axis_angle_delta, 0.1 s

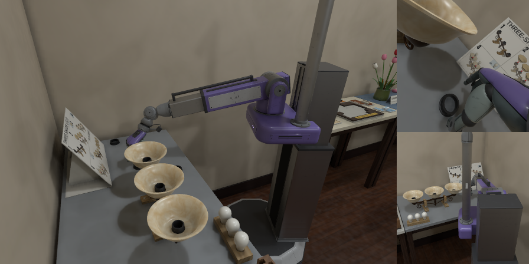R 730 124 65, 0 0 -100, 75 66 0, 53, tips 15 -1 122, 16 97 121, 6 37 87, -9 31 78, -19 32 71. Base. Camera 447 1177 726, -2 -90 -44, -100 2 1

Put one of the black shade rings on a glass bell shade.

position: 0.0 0.1 -2.6; rotation: 0.37 -0.45 -0.81 0.1; gripper: 4.1; thumb: -0.1 1.1 0.0; index: -0.1 -0.6 0.1; middle: 0.0 0.0 0.0; ring: 0.0 0.0 0.1; little: 0.1 0.0 0.0
base: 0.0 0.0 0.0
